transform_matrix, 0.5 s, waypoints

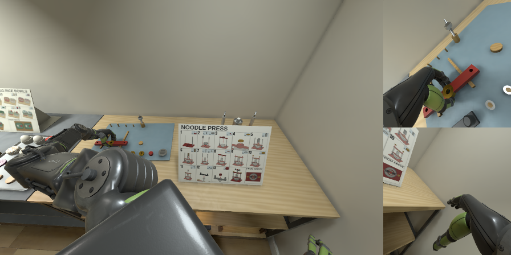R 366 -134 72, 59 0 -81, 81 -1 59, 96, tips 15 -12 123, 21 106 124, 4 106 125, -13 107 122, -28 104 102. L 5 798 30, -1 0 -100, -73 -68 0, 29, tips 15 -25 124, 24 -69 125, 6 -69 125, -10 -40 60, -21 -40 54. Base. Head 51 43. Camera 71 68 648, 46 57 -68, 78 -63 0
right matrix: 0.014 0.811 0.585 0.366 1.000 -0.015 -0.003 -0.134 0.007 0.585 -0.811 0.072; gripper: 0.096; thumb: 0.015 -0.012 0.123; index: 0.021 0.106 0.124; middle: 0.004 0.106 0.125; ring: -0.013 0.107 0.122; little: -0.028 0.104 0.102
left matrix: 0.681 -0.732 -0.005 0.005 -0.732 -0.681 0.004 0.798 -0.006 0.001 -1.000 0.030; gripper: 0.029; thumb: 0.015 -0.025 0.124; index: 0.024 -0.069 0.125; middle: 0.006 -0.069 0.125; ring: -0.010 -0.040 0.060; little: -0.021 -0.040 0.054
base: 0.000 0.000 0.000
head: 0.895 0.742

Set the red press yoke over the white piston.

right matrix: 0.014 0.811 0.585 0.366 1.000 -0.015 -0.003 -0.134 0.006 0.585 -0.811 0.072
left matrix: 0.681 -0.733 -0.005 0.019 -0.733 -0.681 0.004 0.800 -0.007 0.001 -1.000 0.059; gripper: 0.014; thumb: 0.017 -0.052 0.115; index: 0.022 -0.054 0.121; middle: 0.006 -0.056 0.120; ring: -0.010 -0.041 0.057; little: -0.022 -0.041 0.051
head: 0.892 0.741
